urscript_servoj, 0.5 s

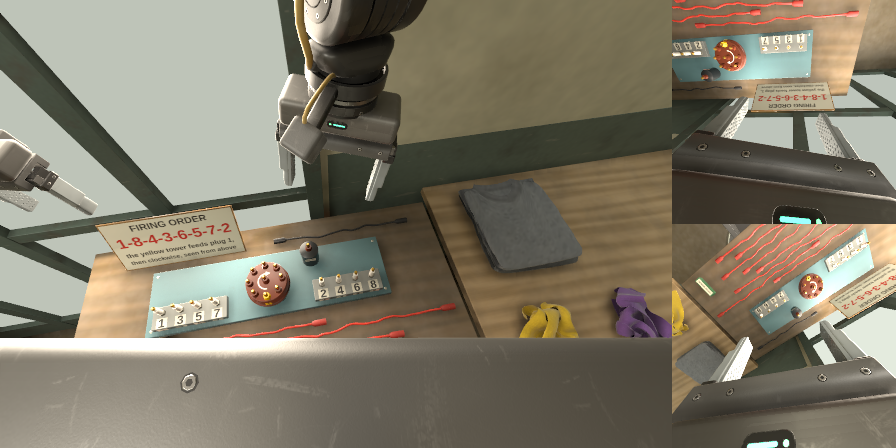R joints 125 6 -90 121 -66 30 -137, 344 7 533, -4 11 -99, 16 98 10, 95. L joints -16 125 10 132 -56 19 141, 364 437 451, 4 -6 -100, 10 99 -6, 95. Torso joints 919. Base. Head 0 60. Camera 117 0 818, 50 0 -87, 0 -100 0
servoj([2.1893, 0.1032, -1.5642, 2.1116, -1.1528, 0.5310, -2.3959]) # right
rq_move(34) # right
servoj([-0.2740, 2.1827, 0.1765, 2.2974, -0.9795, 0.3334, 2.4545]) # left
rq_move(35) # left
set_torso([0.919])
set_base([0.000, 0.000, 0.0000])
set_head([-0.0010, 1.0476])

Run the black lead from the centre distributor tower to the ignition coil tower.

servoj([1.9505, 0.3365, -1.6240, 2.1582, -1.0526, 0.2931, -2.2783]) # right
rq_move(57) # right
servoj([-0.2485, 2.0102, 0.0962, 2.2706, -0.9376, 0.2421, 2.1419]) # left
rq_move(58) # left
set_base([0.000, 0.000, -0.0002])
